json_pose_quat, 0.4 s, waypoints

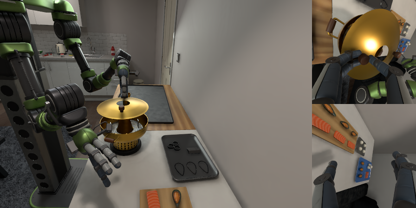R 554 -605 209, 67 -58 -46, 28 -39 88, 126, tips 0 -75 146, 12 74 147, -12 74 147. L 514 -168 256, 10 -50 -86, 18 -84 51, 12, tips 0 16 144, 12 -14 144, -12 -12 144. Camera 664 -884 547, 2 91 -42, 100 0 4
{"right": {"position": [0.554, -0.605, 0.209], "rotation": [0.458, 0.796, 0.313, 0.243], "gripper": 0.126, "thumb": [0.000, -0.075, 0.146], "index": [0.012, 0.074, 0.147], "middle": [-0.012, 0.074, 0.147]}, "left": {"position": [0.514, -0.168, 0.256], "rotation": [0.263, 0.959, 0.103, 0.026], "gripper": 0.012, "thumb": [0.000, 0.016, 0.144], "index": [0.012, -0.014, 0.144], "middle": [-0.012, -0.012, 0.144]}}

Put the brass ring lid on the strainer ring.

{"right": {"position": [0.554, -0.604, 0.209]}, "left": {"position": [0.515, -0.168, 0.212], "rotation": [0.265, 0.958, 0.102, 0.030], "gripper": 0.000, "thumb": [0.000, -0.007, 0.133], "index": [0.012, 0.003, 0.138], "middle": [-0.012, 0.003, 0.138]}}
